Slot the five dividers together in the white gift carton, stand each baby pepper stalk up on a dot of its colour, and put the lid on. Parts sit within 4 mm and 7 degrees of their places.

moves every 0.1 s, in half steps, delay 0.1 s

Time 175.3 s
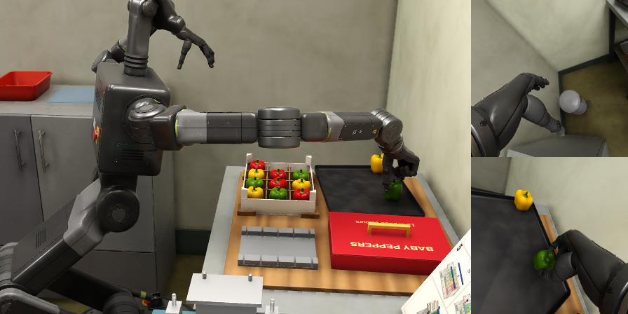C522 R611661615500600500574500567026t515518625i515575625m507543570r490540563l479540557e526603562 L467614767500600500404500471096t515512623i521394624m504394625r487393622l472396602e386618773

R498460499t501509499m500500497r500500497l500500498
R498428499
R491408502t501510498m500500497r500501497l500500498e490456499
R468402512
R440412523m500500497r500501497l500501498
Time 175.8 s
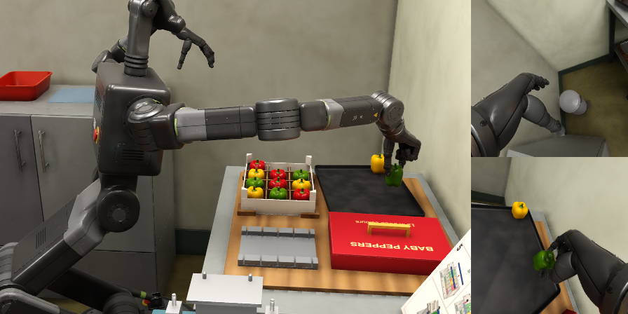C522 R610647615500600500574500567026t515519625i515575625m507543566r490540559l478540554e525598562 L467614767500600500404500471096t515512623i521394624m504394625r487393622l472396602e386618773

R415436533500502500500
R402458540e462454457
R393476544t501509499m500501498r500501499l500501498e466460464
R393486544e468464471
R391494545
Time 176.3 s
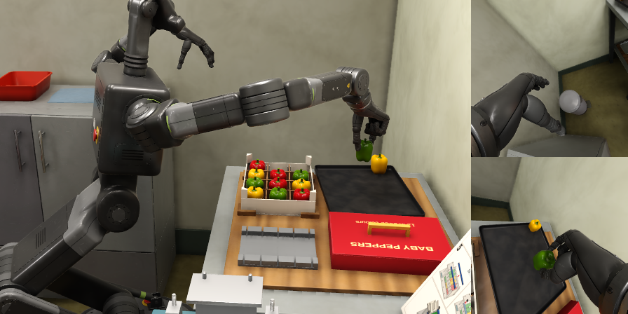C522 R588635625501600500575500566026t515519624i515575626m507544563r490541557l478542552e517585553 L466614767500600500404500471096t515512623i521394624m504394625r487393622l472396602e386618773

R390496547m500501500r500501499
R389500545
R389500545e480468497
R391502545
R393504546499502502500
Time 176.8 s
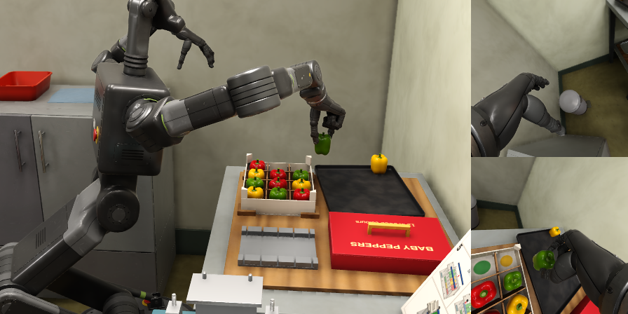C522 R561634637501600500575500566027t515519624i515575626m507545563r490542556l478542551e511579548 L466614767500600500404500471096t515512623i521394624m504394625r487393622l472396602e386618773

R395512544
R400520542
R418532534e505480528
R440540523502500501500e509490527
R466538512e511500520
